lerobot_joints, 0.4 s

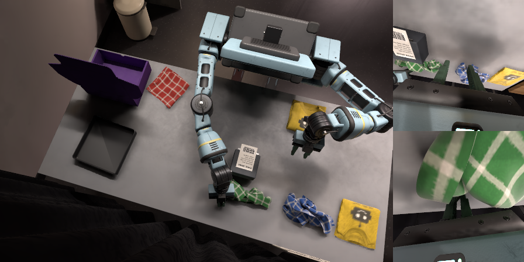R joints 121 -3 -88 34 -104 59 -159, 775 -9 817, 48 16 -86, -32 95 0, 11. L joints 136 57 -77 122 90 -97 65, 489 251 971, 34 0 -94, -1 100 -1, 42. Torso joints 294. Base. Camera 853 -48 2142, -28 -12 -95, -29 96 -4
{"right_j1.pos": 120.5, "right_j2.pos": -3.1, "right_j3.pos": -88.2, "right_j4.pos": 33.7, "right_j5.pos": -104.1, "right_j6.pos": 59.4, "right_j7.pos": -158.7, "right_grip.pos": 10, "left_j1.pos": 135.6, "left_j2.pos": 56.6, "left_j3.pos": -77.1, "left_j4.pos": 121.7, "left_j5.pos": 89.5, "left_j6.pos": -97.3, "left_j7.pos": 65.0, "left_grip.pos": 38, "t1.pos": 293.8, "forward.pos": 0.0, "left.pos": 0.0, "turn_left.pos": 0.0}

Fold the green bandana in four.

{"right_j1.pos": 120.1, "right_j2.pos": -2.9, "right_j3.pos": -88.3, "right_j4.pos": 33.9, "right_j5.pos": -104.3, "right_j6.pos": 59.0, "right_j7.pos": -158.6, "right_grip.pos": 5, "left_j1.pos": 135.6, "left_j2.pos": 56.5, "left_j3.pos": -77.1, "left_j4.pos": 121.5, "left_j5.pos": 89.5, "left_j6.pos": -97.3, "left_j7.pos": 65.0, "left_grip.pos": 38, "t1.pos": 293.6, "forward.pos": -0.1, "left.pos": -0.1, "turn_left.pos": 0.0}
